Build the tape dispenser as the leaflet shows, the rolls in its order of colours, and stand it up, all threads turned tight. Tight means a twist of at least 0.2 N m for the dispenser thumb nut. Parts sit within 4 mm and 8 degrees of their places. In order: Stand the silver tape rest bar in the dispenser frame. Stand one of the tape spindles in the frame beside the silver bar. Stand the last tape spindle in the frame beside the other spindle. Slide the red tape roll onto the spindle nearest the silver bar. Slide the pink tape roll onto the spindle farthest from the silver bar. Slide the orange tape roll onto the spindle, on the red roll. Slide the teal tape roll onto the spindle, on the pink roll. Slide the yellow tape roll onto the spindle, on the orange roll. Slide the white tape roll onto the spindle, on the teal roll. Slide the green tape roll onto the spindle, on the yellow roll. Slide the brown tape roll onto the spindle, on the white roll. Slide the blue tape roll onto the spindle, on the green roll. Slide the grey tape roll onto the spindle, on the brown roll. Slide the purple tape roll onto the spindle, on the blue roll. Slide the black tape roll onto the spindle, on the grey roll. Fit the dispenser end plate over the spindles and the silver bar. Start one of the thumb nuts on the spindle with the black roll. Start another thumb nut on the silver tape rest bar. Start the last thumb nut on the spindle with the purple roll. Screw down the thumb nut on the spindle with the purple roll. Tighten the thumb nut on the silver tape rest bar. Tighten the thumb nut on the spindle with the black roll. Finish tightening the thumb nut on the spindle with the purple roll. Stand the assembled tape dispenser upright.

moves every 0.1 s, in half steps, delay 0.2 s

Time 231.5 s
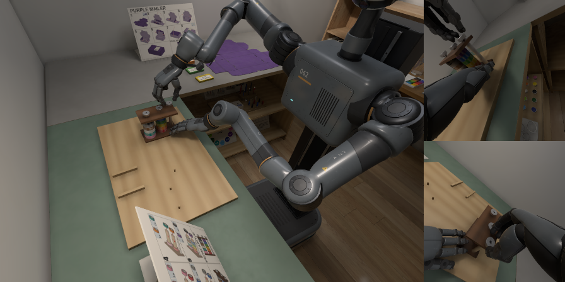C545 R462624432500600501416500445029t517524623i526570624m506570624r487540566e535558517 L489660416494600502594506467028t558397574i533357596m506347602r478356597e565619331

R496502502499424498500 Lm499516515
R497502499499424498500 Lm499517515
R497500499499424498500e463486469 Lm499517516
R497500499499416498500 Lm499517516
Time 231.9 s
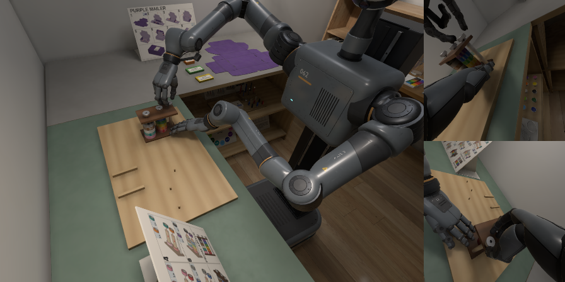C545 R462624433499600501461501408029t517524623i526570624m506570624r487540566e534557516 L489660416494600502594506467028t558397574i533357596m506347601r478356597e565619331

R497500499499402498500 Lm499517515
R497504499501392497500 Lm499517515
R496502497501388497500e425502417 Lm499517515
R497502499501384497500 Lm499517515
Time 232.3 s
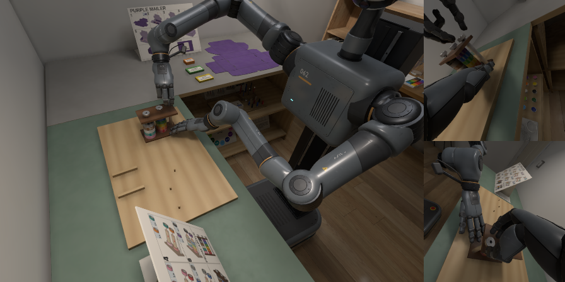C545 R462624433499600501528501404029t517524623i526570624m506570624r487540566e523555507 L489660416494600502594506467028t558397574i533357596m506347601r478356597e565619331

R497500499502384499500 Lm499516515
R498504501504384498500e453512418 Lm499516515
R498504501504384498500 Lm499516515
R497508499504402498500e476506443 Lm499517515
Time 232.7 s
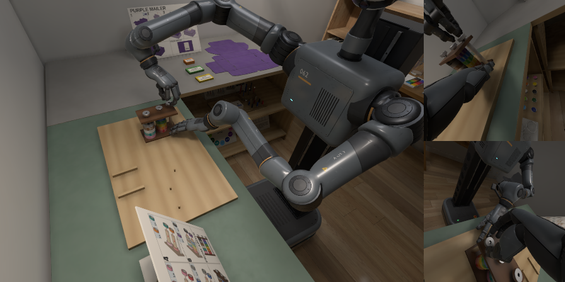C545 R462624433498600499591501459029t517524623i526570624m506570624r487540566e509557490 L489660416494600502594506467028t558397574i533357596m506347601r478356597e565619331

R497518499504434498500e487504464 Lm499517515
R496520502502464499500 Lm499517515
R496512502502486499500 Lm499517515
R498504501 Lm499516515
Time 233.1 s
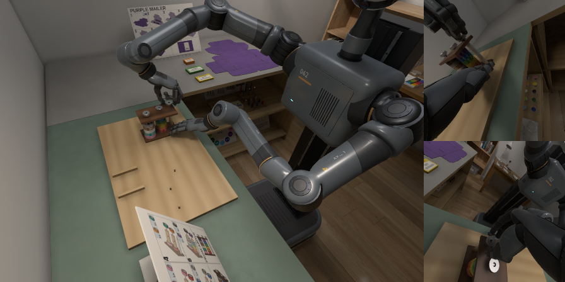C545 R462626433500600500598500521029t517524623i526570624m506570624r487540566e504558478 L489660416494600502594506467028t558397574i533357596m506347601r478356597e565619331

Lm499516515
Lm499516515
Rt500504500i500496500m500496500 Lm499517515
R496504502500502500500 Lm499517516
R496506500500506500500t500504500i500496500m500496500 Lm499517516
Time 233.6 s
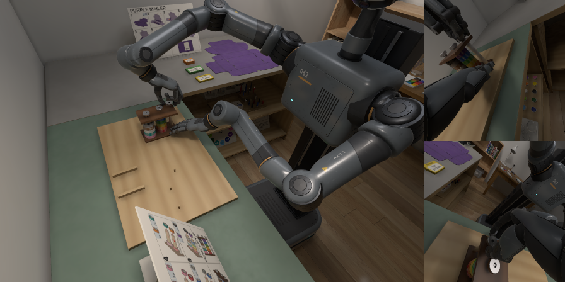C545 R462627433500600501597500524029t517524623i526570624m506570624r487540566e503558477 L489660416494600502594506467028t558397574i533357596m506347601r478356597e565619331

R497504499500510500500t500499500i500496500m500496500 Lm499517515
R500502500500522500500i500496500m500496500 Lm499517515
R498502501500544500500i500496500m500496500 Lm499517515
R497502499500568500500i500496500m500495500 Lm499517515
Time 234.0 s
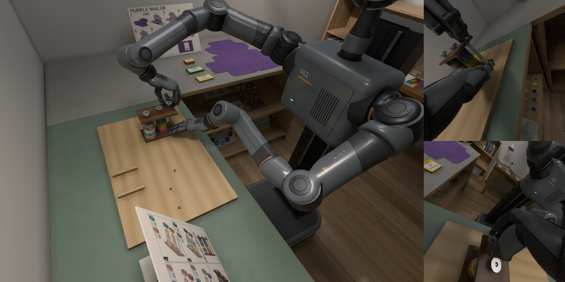C545 R462627433500600501598500520022t517527623i525565624m506565624r487540566e503559478 L489660416494600502594506467028t558397574i533357596m506347601r478356597e565619331

R497502499498588501500t500503500i500499500m500499500e520490546 Lm499517515
R497502499498602501500t501508499i500497499m500498499r500500498 Lm499517515
R496502500498608501500t501513497i500495498m500496497r500500497 Lm499516515
R496502500497608499500m500495497e551488575 Lm499516515
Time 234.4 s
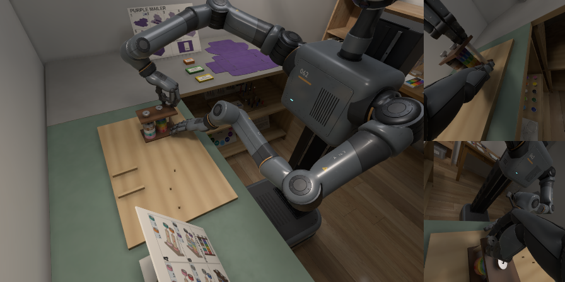C545 R462627433499600501596501472020t517525623i525562625m506562625r487540566e506558485 L489660416494600502594506467028t558397574i533357596m506347601r478356597e565619331

R496502500497606499500t501512497i499492498m500493497r500500497 Lm499516515
R497502499498600501500m500493498r500500497 Lm499517516
R497502499498590501500 Lm499517516
R497502499498578501500r500500497 Lm499517516
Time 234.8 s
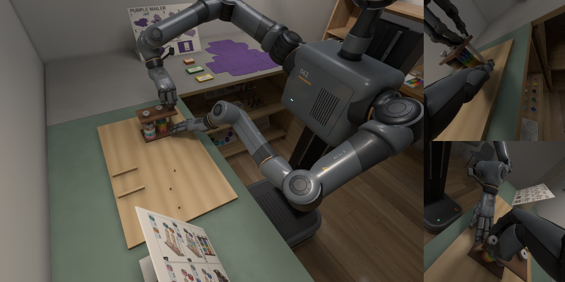C545 R462627433500600501545501411017t517529623i525563624m506562624r487540563e517555501 L489660416494600502594506467028t558397574i533357596m506347601r478356597e565619331

R496502500500568500500 Lm499517516
R496502500500560500500 Lm499517516
R496502500500556500500r500501498 Lm499517516
R496502502498554501500 Lm499517515
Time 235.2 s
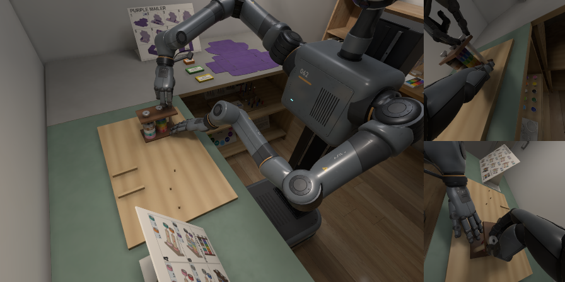C545 R462627433500600501486501401017t516528623i525562625m506561624r487540559e528556511 L489660416494600502594506467028t558397574i533357596m506347601r478356597e565619331

R496504502500554500500 Lm499517515
R496504500499556498500m500495498r500501499 Lm499517515
R496504500499560498500 Lm499517516
R496504500502564499500t502510498i499494498r500501499 Lm499517516
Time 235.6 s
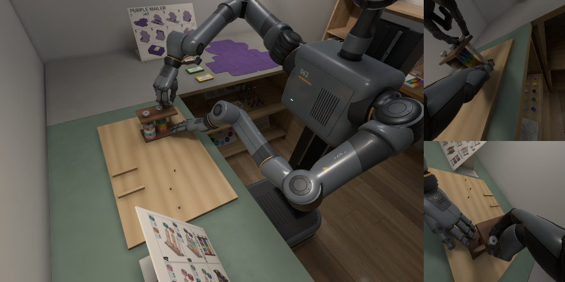C545 R462627432499600501447500415017t516528623i525562625m506561625r487541558e534557516 L489660416494600502594506467028t558397574i533357596m506347601r478356597e565619331

R496502502500570500500t502511498i499493498r500501499 Lm499517516
R496502502500576500500t502512497 Lm499517516
R498502501500582500500 Lm499517516
R497502499500590500500m500494497e453488463 Lm499517515
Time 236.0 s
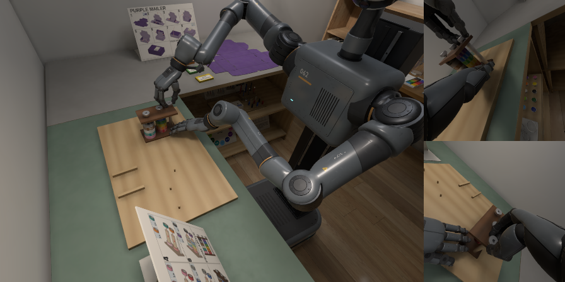C545 R462627432500600500414500449017t517528623i525562625m506561625r486542557e535558517 L489660416494600502594506467028t558397574i533357596m506347601r478356597e565619331

R496502500500600500500 Lm499517515
R496502502502606499500 Lm499517515
R498502501502608499500e431482420 Lm499517515
R498502501502606499500 Lm499517515
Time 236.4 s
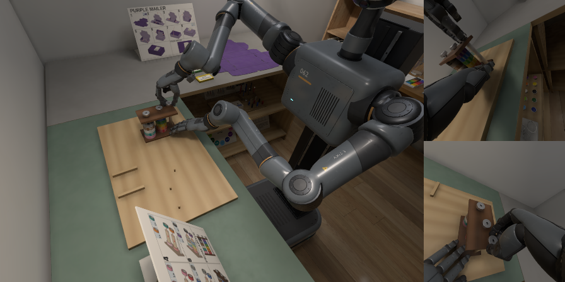C545 R462627432500600500401500515017t517529623i525562625m506561624r486543556e525556509 L489660416494600502594506467028t558397574i533357596m506347602r478356597e565619331

R498502501502604499500 Lm499517515
R498502501501604497500e454494420 Lm499517515
R498502501501602497500 Lm499517515
R499502498502582499500 Lm499517515
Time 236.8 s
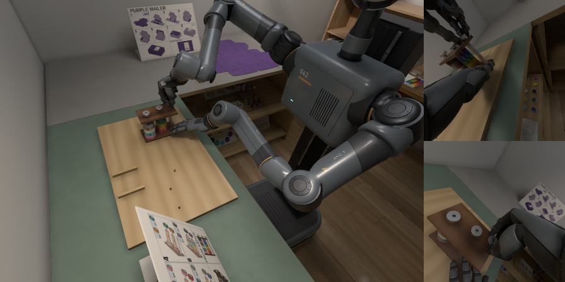C545 R462627433499600500442500582017t517528623i525562625m506561624r486543556e512553493 L489660416494600502594506467028t558397574i533357596m506347601r478356597e565619331

R499502498500542500500 Lm499517515
Lm499516515
Lm499516515
Lm499516515
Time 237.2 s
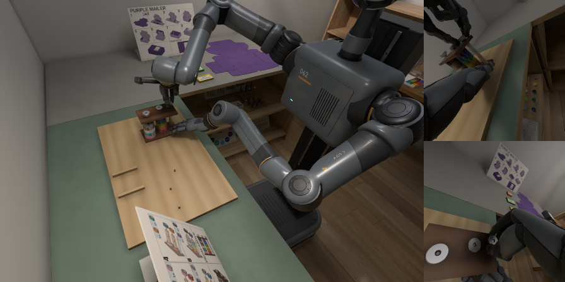C545 R462627433499600500496500600017t517528623i525562625m506561624r486543556e506554482 L489660416494600502594506467028t558397574i533357596m506347602r478356597e565619331

R497500499t501507499i500496499m500497499 Lm499517515
R497498499499496498500t500501500i500499500m500499500 Lm499517515
R497496499500492500500t500499500i500501500m500501500 Lm499517515
R498490501500484500500t500498500i500501500m500501500 Lm499516515
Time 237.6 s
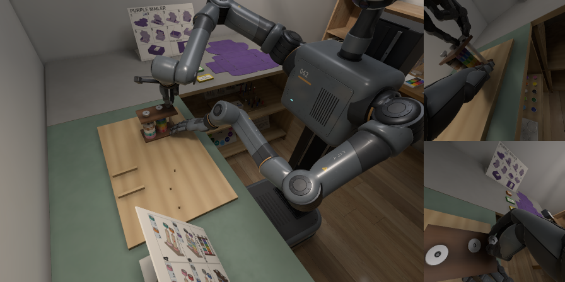C545 R462627433499600500496500600017t517528624i525563625m506561624r486543556e506554482 L489660416494600502594506467028t558397574i533357596m506347601r478356597e565619331

R498486501500468500500i500502499m500502499e513486518 Lm499516515
R497488499500442500500t500498500i500502500m500502500 Lm499516515
R497492499500418500500t500496500i501507500m500507500r500499503 Lm499517515
R498498501500400500500t500498500i501505500r500498506 Lm499517516
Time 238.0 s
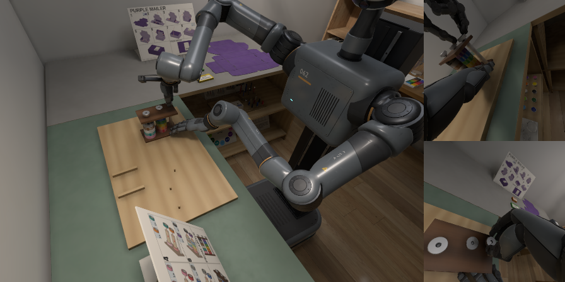C545 R462625433499600500476500597021t517526624i525564625m506563624r486543556e508552484 L489660416494600502594506467028t558397574i533357596m506347601r478356597e565619331

R498502501500388500500r500497507 Lm499517516
R498504501500384500500r500499506 Lm499517516
R497502499500386500500r500500505 Lm499517516
R497502499499386498500 Lm499517515
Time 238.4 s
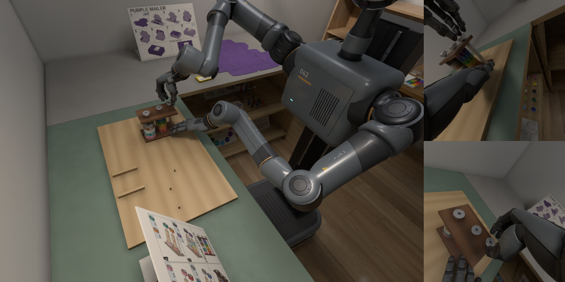C545 R462624432500600500415500553030t517524624i526570625m506570625r487540563e516554499 L489660416494600502594506467028t558397574i533357596m506347601r478356597e565619331

R498502501497390499500 Lm499517515
R498502501496400502500 Lm499517515
R496502502498408501500 Lm499517515
R496502500497416499500 Lm499517515
